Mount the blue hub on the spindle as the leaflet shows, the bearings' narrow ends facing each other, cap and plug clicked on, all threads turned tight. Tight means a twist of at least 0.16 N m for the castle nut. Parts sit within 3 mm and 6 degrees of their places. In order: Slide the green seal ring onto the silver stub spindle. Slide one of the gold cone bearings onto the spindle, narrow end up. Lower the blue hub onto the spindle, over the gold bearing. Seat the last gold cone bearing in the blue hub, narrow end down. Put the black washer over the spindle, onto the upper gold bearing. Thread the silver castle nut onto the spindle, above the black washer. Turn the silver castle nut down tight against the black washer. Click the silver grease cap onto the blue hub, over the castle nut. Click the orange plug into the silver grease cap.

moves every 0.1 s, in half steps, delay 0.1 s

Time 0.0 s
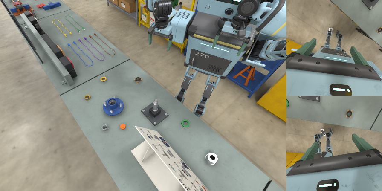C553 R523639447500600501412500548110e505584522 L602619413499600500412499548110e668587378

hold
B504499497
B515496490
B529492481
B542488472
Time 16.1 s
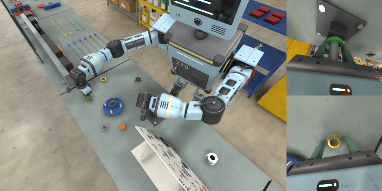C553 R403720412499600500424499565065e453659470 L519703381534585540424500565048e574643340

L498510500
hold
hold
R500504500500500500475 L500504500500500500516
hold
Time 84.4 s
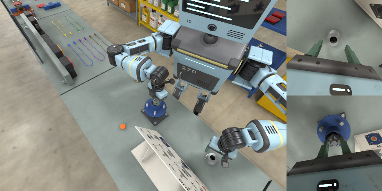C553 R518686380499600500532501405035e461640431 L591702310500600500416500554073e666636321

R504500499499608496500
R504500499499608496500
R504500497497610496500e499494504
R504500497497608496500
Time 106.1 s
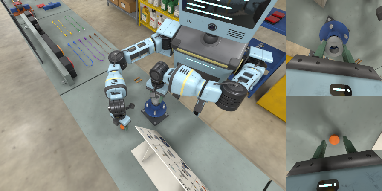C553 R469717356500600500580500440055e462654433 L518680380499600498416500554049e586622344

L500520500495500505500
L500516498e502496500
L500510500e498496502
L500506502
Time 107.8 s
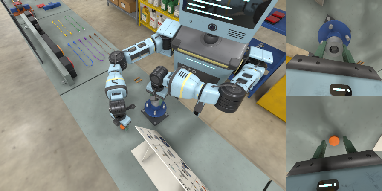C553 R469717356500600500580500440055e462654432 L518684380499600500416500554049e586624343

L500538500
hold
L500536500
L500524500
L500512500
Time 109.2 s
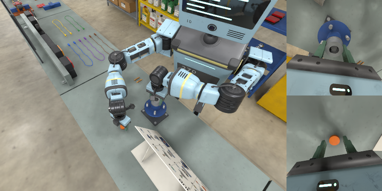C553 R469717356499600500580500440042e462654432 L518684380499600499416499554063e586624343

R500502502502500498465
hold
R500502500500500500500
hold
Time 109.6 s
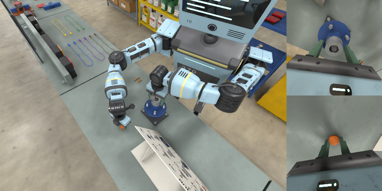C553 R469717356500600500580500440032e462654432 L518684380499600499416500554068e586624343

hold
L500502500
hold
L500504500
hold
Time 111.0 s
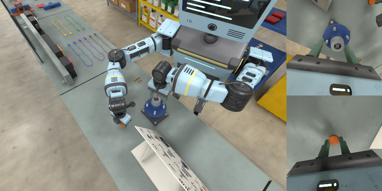C553 R472706358500600500580500440032e460648434 L523672369499600499416500554068e594619338

R559426536 L545498403
R568432541 L547498401
R570436543e495468509 L547498401500500498500
R572436543 L547498401
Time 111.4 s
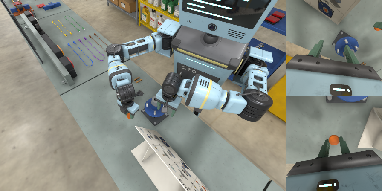C553 R486691366500600499580500440032e458642438 L533672348499600500416500555068e607620329

R572436543 L542498407
R574436542 L533498429e540500484
R574436542 L522498455e525494492
R573436545 L509498479
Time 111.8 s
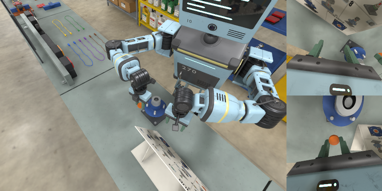C553 R500679373500600500580500440032e459636437 L539672333500600500416500554068e616621325

R572436543
R568446539 L500504500
R561458536502498500500e514450486
R552494529e511456492
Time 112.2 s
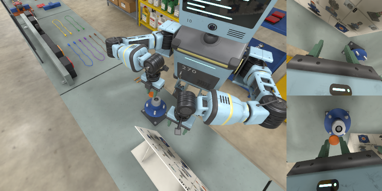C553 R515666382500600500580500440032e461627434 L540672331500600499416500555068e617621325

R539528523
R522542513
R506538503
R500522500
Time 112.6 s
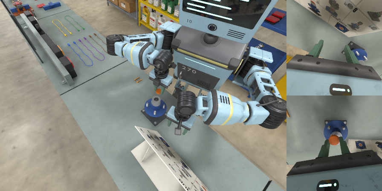C553 R522671386500600500580500440032e461627433 L540671332500600499416500555068e617621325

hold
R500500500
hold
hold
R492506485
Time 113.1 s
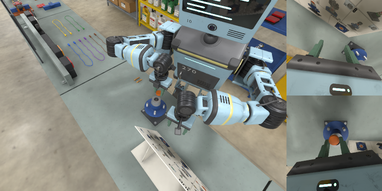C553 R522673386500600500580500440032e461628433 L540671332500600499416500554068e617621325

R486510474500502500500
R488512473
R491510481
R494510489
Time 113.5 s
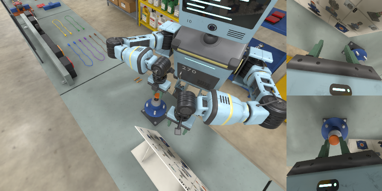C553 R519675381500600500580500440032e462630431 L540672331500600499416500554068e617621325

R497512494
R500514498
R500516500
R500516500
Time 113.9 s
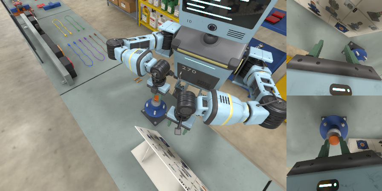C553 R519677380500600500580500440032e462631431 L540671332500600499416500554068e617621325

R500518500
hold
R500518500
hold
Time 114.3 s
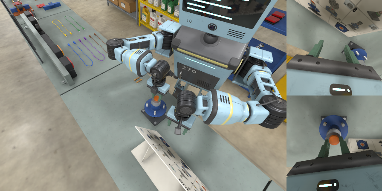C553 R519678380500600499580499440032e461632431 L540672332500600499416500555068e617621325

hold
hold
R502500502
R502486502e502484500
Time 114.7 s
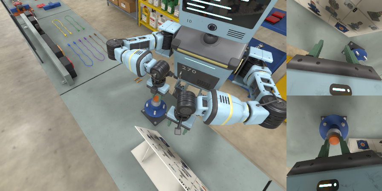C553 R519678380500600500580500440032e462632431 L540672332500600499416500554068e617621325

R509474505
R516470510
R522482515
R525494517
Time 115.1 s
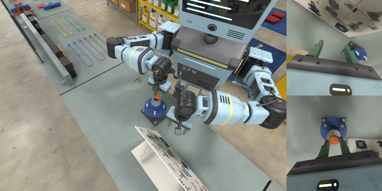C553 R522673383500600500580500440032e462628430 L540671332500600499416500555068e617621325

R517500510
R506500503
hold
hold
hold
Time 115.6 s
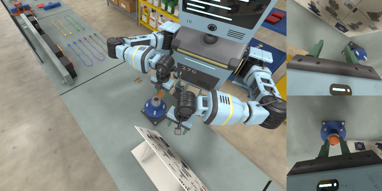C553 R524673383500600500580500440032e463628430 L540671332500600499416500554068e617621325

R487504492
R476510485
R476512485
R483512490
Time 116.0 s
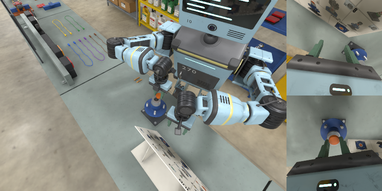C553 R520675381500600500580500440032e462629431 L540671332500600499416500554068e617621325

R489512493
R494512497
R498514498
R500516500500498500500
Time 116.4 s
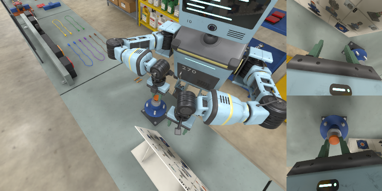C553 R519677380500600500580500440032e461631431 L540671332500600499416500554068e617621325

R500516500
R500516500
R500518500
hold
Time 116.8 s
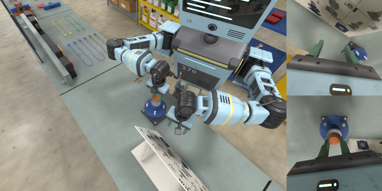C553 R519678380500600500580500440032e461632431 L540672332500600499416500554068e617621325

hold
R500508500
R500498500
R500492498
R497486496
R493488495
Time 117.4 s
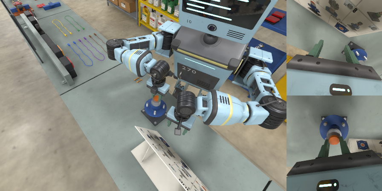C553 R518677380500600500580500440032e462631431 L540672331500600499416500554068e617621325

R491494491
R490500487e498496502
R492504489e500498500
R497506494
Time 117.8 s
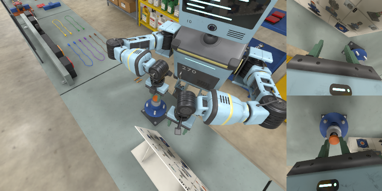C553 R516676378500600500580500440032e462630431 L540671332500600499416500555068e617621325

R500508498
R500510500
R502510502
R503514504
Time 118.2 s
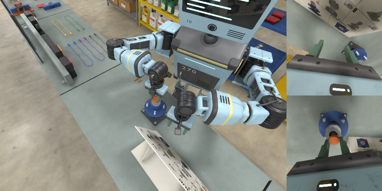C553 R516677377499600500580500440032e462631431 L540671332500600499416500555068e617621325

R503516506
R503516504
hold
R500508502
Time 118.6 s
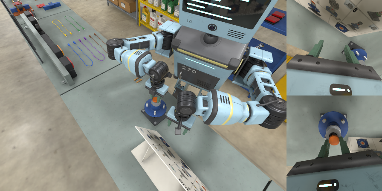C553 R517678378499600500580500440032e462631431 L540672332500600499416500554068e617621325

R500504502
hold
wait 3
R500500502
R500496502
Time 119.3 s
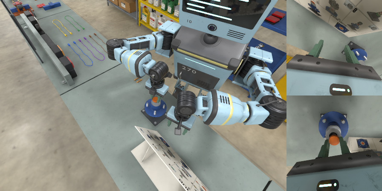C553 R517678378500600500580500440032e462632431 L540671332500600499416500555068e617621325

R505496505
R507498509
R508500511
R505500507
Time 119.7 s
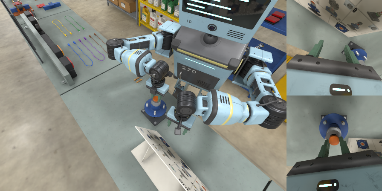C553 R518677380500600500580500440032e461631431 L540671332500600499416500555068e617621325

R503500504
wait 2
R500502500
hold
R500504500
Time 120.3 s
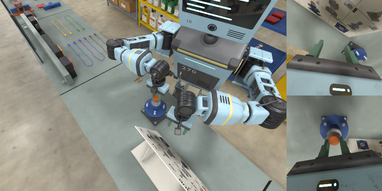C553 R518677380500600500580500440032e461631431 L540671332500600499416500554068e617621325

R500506500
R500508500
R498508500
hold
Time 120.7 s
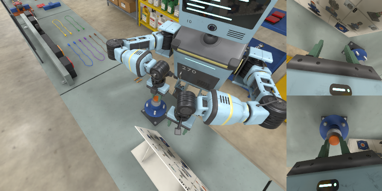C553 R518678380500600500580500440032e461632432 L540671332500600499416500554068e617621325

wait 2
R500510500
R500516500
R500520500
R500526500
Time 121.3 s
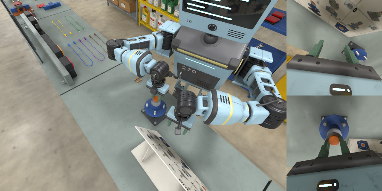C553 R518679380500600499580500440032e461632432 L540671332500600499416500555068e617621325

hold
R500526502
hold
R500524502
R500516502e498500502
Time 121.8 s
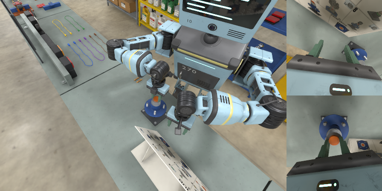C553 R518679380499600499580500440032e461632432 L540672332500600499416500554068e617621325

R500508502
R500502502
R500496502
hold
